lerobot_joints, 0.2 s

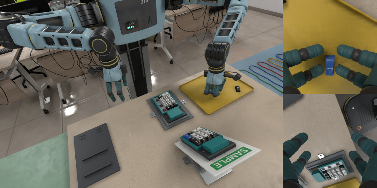R joints 117 64 -117 130 -83 80 88, 368 -215 135, 0 0 -100, -90 43 0, 70, tips 19 -43 131, 19 43 131, -19 43 131, -19 -43 131. L joints 89 45 -110 103 -107 70 2, 489 200 8, 15 9 -98, 48 -88 -1, 17, tips 19 17 109, 19 -17 109, -19 -17 109, -19 16 109. Torso joints 701. Base. Camera 817 -248 543, -67 18 -72, 39 91 -13
{"right_j1.pos": 116.9, "right_j2.pos": 63.5, "right_j3.pos": -117.3, "right_j4.pos": 130.0, "right_j5.pos": -82.8, "right_j6.pos": 80.4, "right_j7.pos": 88.5, "right_grip.pos": 63, "right_thumb_x.pos": 18.7, "right_thumb_y.pos": -43.3, "right_thumb_z.pos": 131.2, "right_index_x.pos": 18.6, "right_index_y.pos": 42.7, "right_index_z.pos": 131.4, "right_middle_x.pos": -18.6, "right_middle_y.pos": 43.1, "right_middle_z.pos": 131.1, "right_ring_x.pos": -18.6, "right_ring_y.pos": -43.4, "right_ring_z.pos": 130.9, "left_j1.pos": 88.6, "left_j2.pos": 44.6, "left_j3.pos": -110.2, "left_j4.pos": 102.6, "left_j5.pos": -106.7, "left_j6.pos": 69.8, "left_j7.pos": 1.7, "left_grip.pos": 15, "left_thumb_x.pos": 18.6, "left_thumb_y.pos": 16.8, "left_thumb_z.pos": 108.9, "left_index_x.pos": 18.6, "left_index_y.pos": -16.5, "left_index_z.pos": 109.3, "left_middle_x.pos": -18.6, "left_middle_y.pos": -16.7, "left_middle_z.pos": 109.3, "left_ring_x.pos": -18.6, "left_ring_y.pos": 16.4, "left_ring_z.pos": 108.9, "t1.pos": 701.1, "forward.pos": 0.0, "left.pos": 0.0, "turn_left.pos": 0.0}

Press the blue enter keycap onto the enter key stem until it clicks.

{"right_j1.pos": 116.9, "right_j2.pos": 63.5, "right_j3.pos": -117.3, "right_j4.pos": 130.0, "right_j5.pos": -82.8, "right_j6.pos": 80.3, "right_j7.pos": 88.5, "right_grip.pos": 63, "right_thumb_x.pos": 18.7, "right_thumb_y.pos": -43.9, "right_thumb_z.pos": 130.5, "right_index_x.pos": 18.6, "right_index_y.pos": 43.2, "right_index_z.pos": 131.1, "right_middle_x.pos": -18.6, "right_middle_y.pos": 42.8, "right_middle_z.pos": 131.2, "right_ring_x.pos": -18.6, "right_ring_y.pos": -43.3, "right_ring_z.pos": 130.9, "left_j1.pos": 88.6, "left_j2.pos": 44.6, "left_j3.pos": -110.2, "left_j4.pos": 102.5, "left_j5.pos": -106.7, "left_j6.pos": 69.8, "left_j7.pos": 1.7, "left_grip.pos": 7, "left_thumb_x.pos": 18.6, "left_thumb_y.pos": 11.8, "left_thumb_z.pos": 108.9, "left_index_x.pos": 18.6, "left_index_y.pos": -11.5, "left_index_z.pos": 109.3, "left_middle_x.pos": -18.6, "left_middle_y.pos": -11.7, "left_middle_z.pos": 109.3, "left_ring_x.pos": -18.6, "left_ring_y.pos": 11.4, "left_ring_z.pos": 108.9, "t1.pos": 701.1, "forward.pos": 0.0, "left.pos": 0.0, "turn_left.pos": 0.0}
